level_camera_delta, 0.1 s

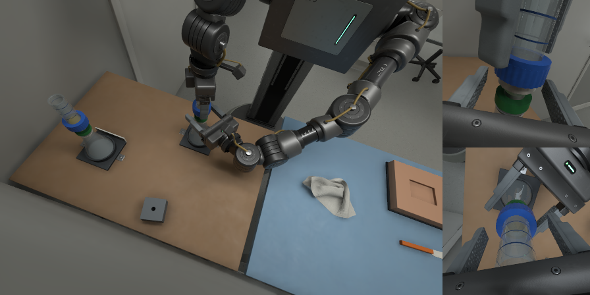R 2 472 384, 0 100 0, 13 0 -99, 82. L -6 525 391, -68 0 74, 74 0 68, 75. Camera 685, 11 89 45, 99 -12 0

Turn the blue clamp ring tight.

R500504500 L500499501500500500461
